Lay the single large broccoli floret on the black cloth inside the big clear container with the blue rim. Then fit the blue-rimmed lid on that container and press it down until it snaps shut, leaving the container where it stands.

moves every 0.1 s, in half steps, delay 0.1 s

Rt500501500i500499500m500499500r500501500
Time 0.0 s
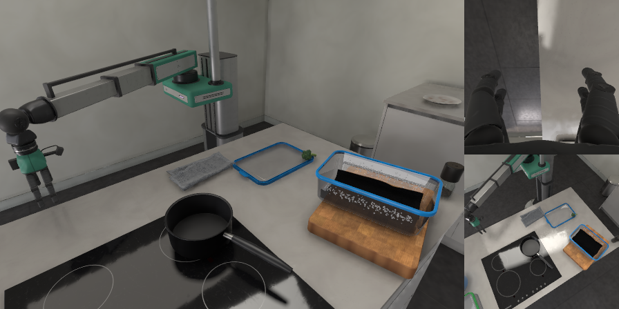C530 R342631425500600500559500419126t518426647i518574647m482574647r482426647e352569448

R520500507502506496500t500509500i500491500m500491500r500509500
R551500519503514490500t500512500i500488500m500488500r500512500
R582498529505522482500t500511500i500489500m500489500r500511500
R606494538507528476500t500508499i500490499m500490499r500510499
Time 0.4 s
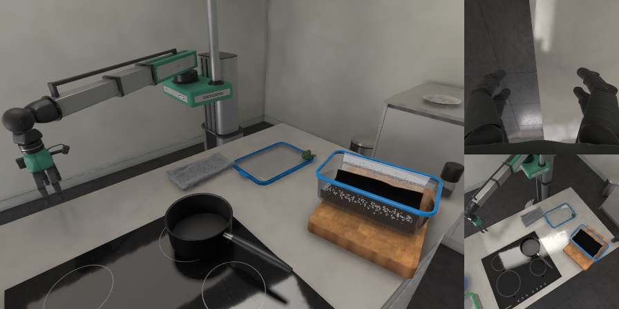C530 R350631428505600502553498415112t518436647i518564647m482564647r482436647e355569449

R619492541508530473500t500506500i500489500m500489500r500511500
R625488539508532473500t500505500i500489500m500489500r500511500
R622486537510532473500t500506500i500488500m500488500r500512500
R622482537510532471500t500507500i500489500m500489500r500511500
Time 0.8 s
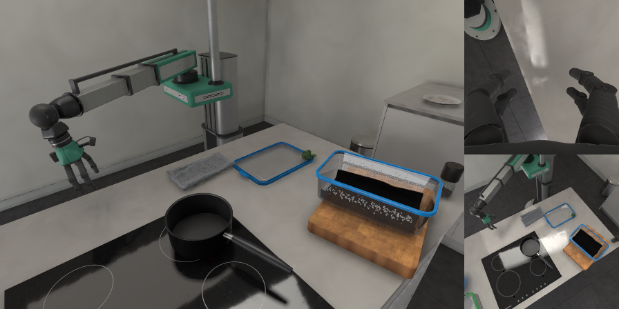C530 R381628438528596504528496404089t518445647i518550647m482550647r482450647e372569459

R622480537508532471500t500508500i500489500m500489500r500511500
R620478537508530473500t500508500i500490500m500490500r500510500
R622476537508530473500t500509500i500495500m500495500r500505500
R622474535508530473500t500509500i500496500m500496500r500504500
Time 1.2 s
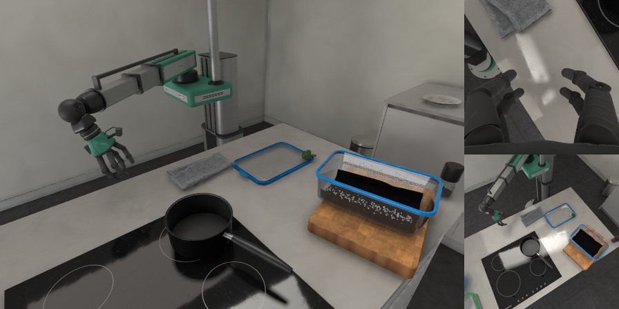C530 R409624446547588501503500400068t518455647i518538647m482538647r482462647e386569469

R622476537509530477500t500509500
R622478535509532479500t500501500i500493499m500493499r500507499
R622480537509532481500t500509499i500482497m500482497r500518497
R624484537509530485500t500503499i500496499m500496499r500504499
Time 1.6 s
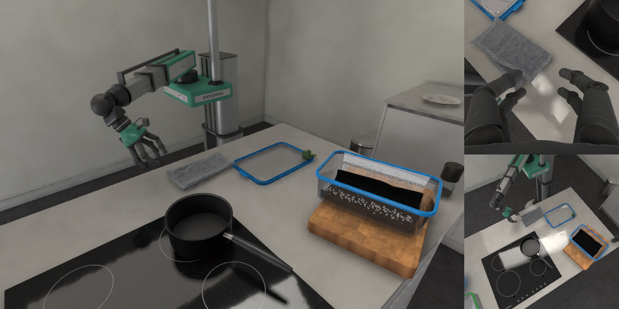C530 R437619454560580494480508402054t518462647i518532646m482532646r482468646e404569483

R624488537509528489500t500502500i500504501m500504501r500496501
R627492538511530491500
R627494538512530493500
R627496538510530495500i500503500m500503500r500497500
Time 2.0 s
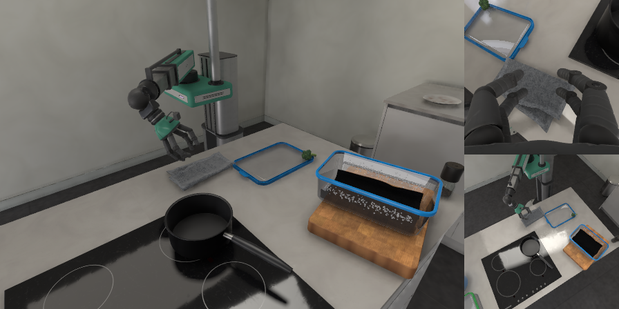C530 R461617462563577488461517409054t518464647i518534647m482534647r482466647e421569493

R625498539510528495500
R625498539510528495500
R625500539512530495500
R625500539512530495500
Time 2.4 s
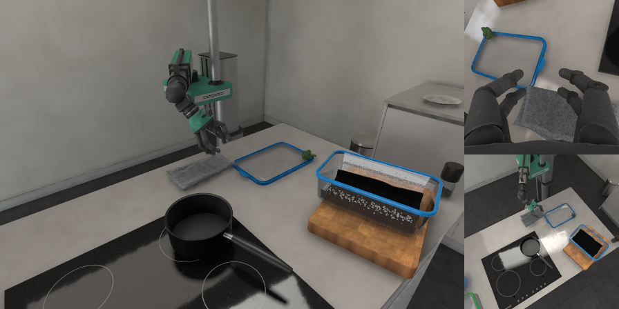C530 R490617471561577480443525422056t518464647i518536647m482536647r482464647e446569506

R627498538510528495500
R627498538510528493500
R627498538510528493500
R625500539510528495500
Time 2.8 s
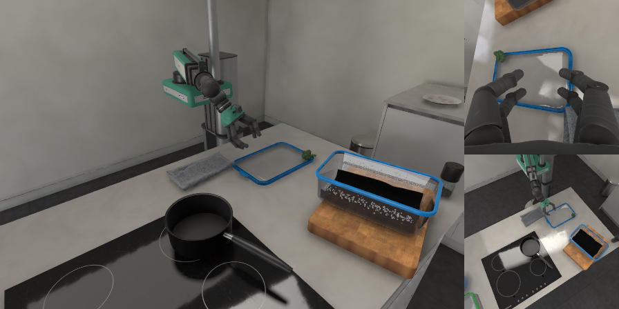C530 R521616480558577472427533441057t518464647i518536647m482536647r482464647e477569521

R625500541508526496500
R627498538506522496500
R627498538502518498500
R627500538500516500500
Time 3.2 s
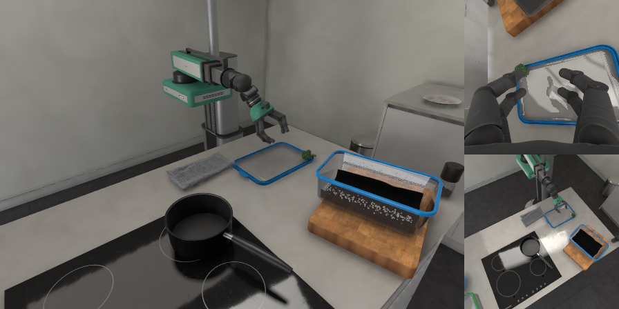C530 R546617488554577466419537454057t518464647i518536647m482536647r482464647e496569529

R608500536500512500500
R582498525500508500500
R547498515
R518500507
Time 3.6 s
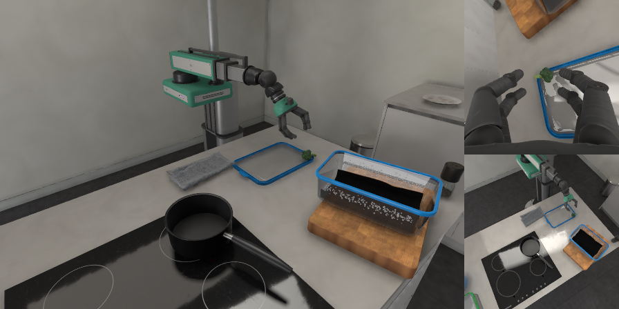C530 R568617495551577461415536461057t518464647i518536647m482536647r482464647e520569538

R502500500500500498500
hold
hold
R500506500
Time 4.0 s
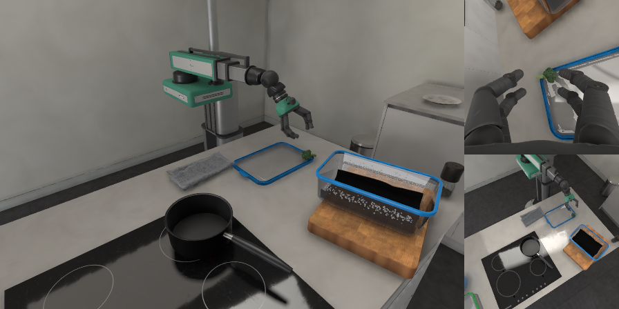C530 R568617495551577461415537461057t518464647i518536647m482536647r482464647e520569538

R500520500e500520500
R500534500e500534500
R500540500e500540500
R500536500e500536500
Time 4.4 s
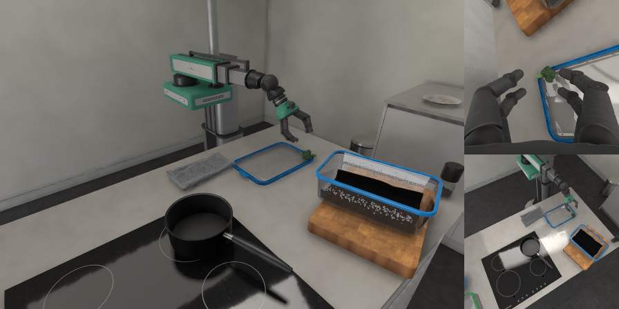C530 R568622495551577461415537461057t518464647i518536647m482536647r482464647e520573538

R500522500e500522500
R500506500
hold
hold
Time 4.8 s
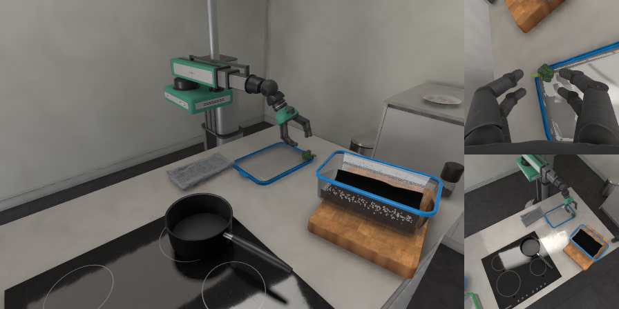C530 R568626495551577461416537461057t518464647i518536647m482536647r482464647e520579538

hold
R506506496500496506500t500505500i500495500m500495500r500505500
R513516491503492514500
R519524487507488522500t500505500i500495500m500495500r500505500
R521528485508484526500t500503499i500495499m500495499r500505499
